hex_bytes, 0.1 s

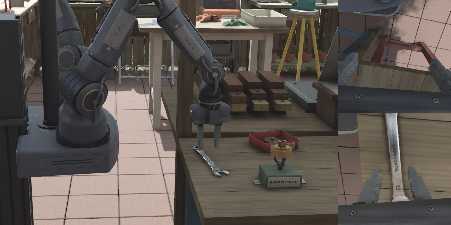R 129 570 1554, 1 100 0, 97 -1 26, 40. L -150 364 1929, 0 100 0, -20 0 98, 110. Base. Camera 629, 1 29 96, 100 -2 0

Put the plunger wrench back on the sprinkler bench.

8117A96F6800800800460800800800800800800000800800800
